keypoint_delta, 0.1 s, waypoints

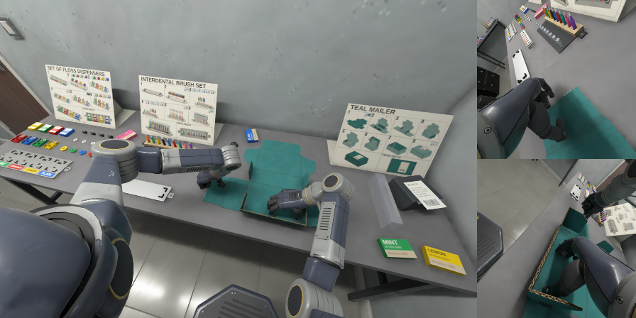R 171 645 302, -1 100 1, -97 -1 24, 80, tips 15 -2 124, 21 93 125, 5 93 124, -12 94 122, -27 93 108. L -109 644 432, 10 99 -3, 94 -11 -33, 31, tips 16 -15 107, 16 -78 109, 6 -44 74, -10 -41 66, -21 -39 60. Base. Camera 661, 0 74 67, 100 0 0

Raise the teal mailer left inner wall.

R502515501496498496505500494t500504501i500499501m500500501r500500500l499502499 L503509501503499499495500502t500500500i500500500m500500500r500500499l500500500 B500500500
